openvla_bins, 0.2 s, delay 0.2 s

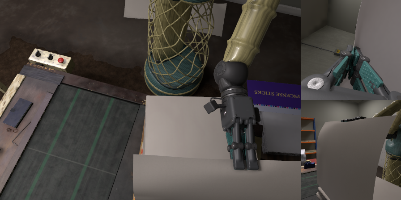R 208 139 499, -2 91 -42, -3 42 91, 2. Camera 1196, 2 -42 -91

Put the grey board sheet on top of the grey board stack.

130 108 159 128 128 128 0
